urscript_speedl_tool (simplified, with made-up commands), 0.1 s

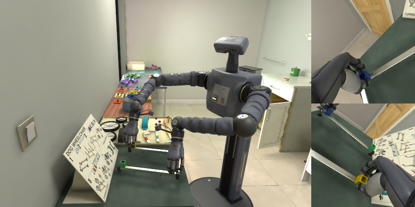R -121 640 1043, 1 100 0, -20 0 -98, 18, tips 15 30 124, 22 63 125, 4 63 126, -12 57 122, -28 58 109. L 85 640 821, 0 100 0, 19 0 98, 18, tips 16 -30 124, 21 -63 126, 5 -63 126, -12 -56 122, -28 -58 109. Base. Camera 1523, 0 35 94, 100 -1 0

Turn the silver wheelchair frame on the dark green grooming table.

right: speedl(in_tool([-0.063, 0.044, 0.055, -0.03, -0.05, -0.61]), a=5)
right: rq_move(247)
right: set_thumb([0.000, 0.000, 0.000])
right: set_index([0.000, 0.000, 0.000])
right: set_middle([0.000, 0.000, 0.000])
right: set_ring([0.000, 0.000, 0.000])
right: set_little([0.000, 0.000, 0.000])
left: speedl(in_tool([-0.045, 0.106, 0.050, -0.01, -0.01, -0.55]), a=5)
left: rq_move(246)
left: set_thumb([0.000, 0.000, 0.000])
left: set_index([0.000, 0.000, 0.000])
left: set_middle([0.000, 0.000, 0.000])
left: set_ring([0.000, 0.000, 0.000])
left: set_little([0.000, 0.000, 0.000])
set_base([0.000, 0.000, 0.00])
